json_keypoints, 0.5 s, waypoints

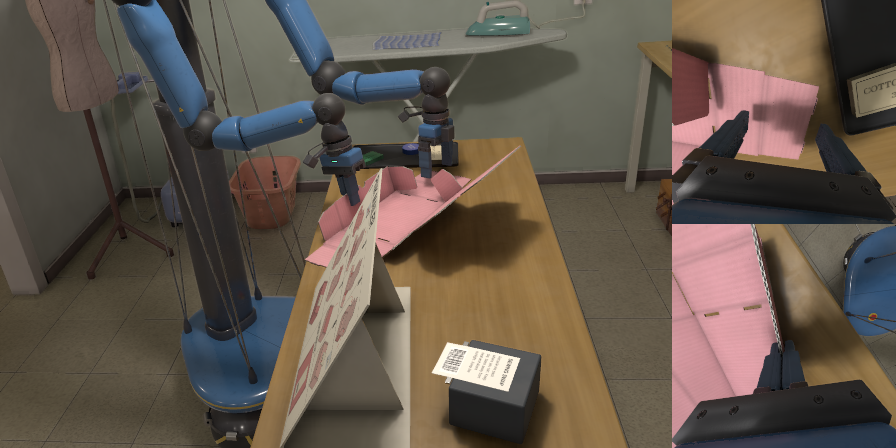R 492 -23 51, 19 1 -98, -98 -3 -19, 6. L 558 255 38, 3 -5 -100, 0 100 -5, 94. Base. Camera 1402 -1095 749, -59 65 -48, 77 63 -10
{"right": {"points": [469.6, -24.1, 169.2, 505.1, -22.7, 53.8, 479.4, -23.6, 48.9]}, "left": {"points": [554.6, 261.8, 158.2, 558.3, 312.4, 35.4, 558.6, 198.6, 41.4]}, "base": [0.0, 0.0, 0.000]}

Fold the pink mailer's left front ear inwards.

{"right": {"points": [471.8, -25.1, 158.3, 502.3, -23.7, 41.8, 482.4, -24.5, 38.4]}, "left": {"points": [561.7, 259.9, 133.2, 564.1, 310.5, 10.4, 564.0, 196.8, 16.3]}}
